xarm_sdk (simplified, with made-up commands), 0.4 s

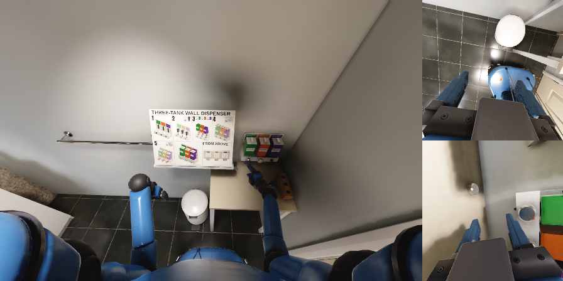R 601 -239 97, 88 24 -42, 41 9 91, 54. L 382 300 166, 10 0 -99, 0 -100 0, 94. Base. Camera 109 2 926, 68 2 -74, 3 -100 0
right.set_servo_cartesian([600.7, -238.9, 96.9, 114.6, -1.2, 104.9])
right.set_gripper_position(485)
left.set_servo_cartesian([382.1, 300.1, 166.2, 179.9, -5.8, -0.1])
left.set_gripper_position(850)
base.move(0.0, 0.0, 0.0)

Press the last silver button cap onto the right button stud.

right.set_servo_cartesian([603.8, -224.7, 84.3, 121.4, 13.5, 111.8])
base.move(0.1, 0.0, 0.0)
